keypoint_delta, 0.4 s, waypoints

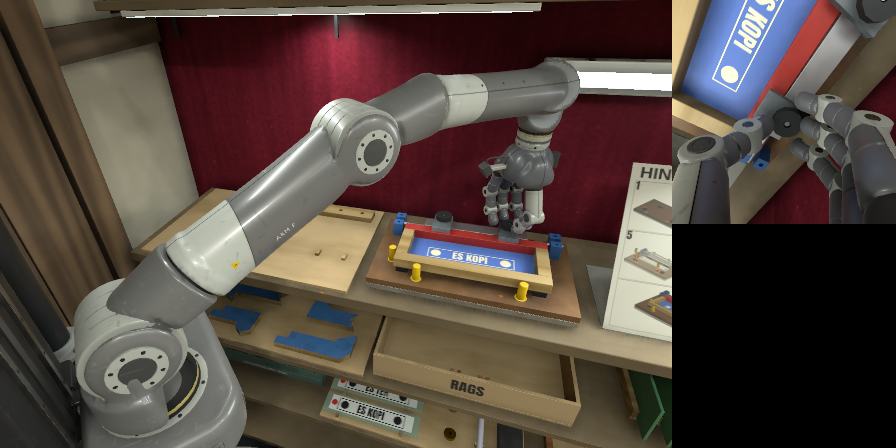R 357 481 730, -1 100 3, -19 -3 98, 29, tips 0 -23 175, 30 20 177, 0 29 179, -30 20 177. Camera 582, -3 54 84, 100 5 0

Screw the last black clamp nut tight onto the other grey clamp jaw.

R496500502477500518533501479t500503500i500502501m500491498r500502501
